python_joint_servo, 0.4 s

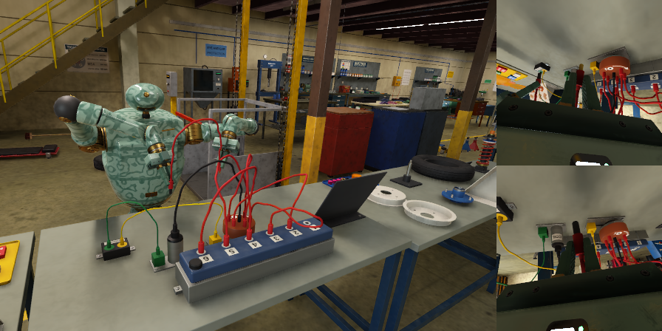R joints 140 17 -112 119 95 -72 112, 513 2 195, 60 18 -78, -29 96 0, 15. L joints 128 76 -95 129 123 -74 27, 477 232 227, 41 -46 -79, 75 67 0, 11. Torso joints 210. Base. Camera 1583 -284 627, -82 49 -31, 49 87 6
right.servo_j([2.451, 0.295, -1.949, 2.078, 1.657, -1.256, 1.957])
right.gripper.move(0.015)
left.servo_j([2.242, 1.330, -1.652, 2.244, 2.152, -1.295, 0.467])
left.gripper.move(0.011)
torso.move(0.210)
base.move(0.000, 0.000, 0.000)

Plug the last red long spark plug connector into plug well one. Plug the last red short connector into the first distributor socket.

right.servo_j([2.429, 0.058, -1.997, 1.979, 1.534, -1.345, 2.303])
right.gripper.move(0.000)
left.servo_j([2.182, 1.393, -1.654, 2.294, 2.002, -1.120, 0.453])
left.gripper.move(0.000)
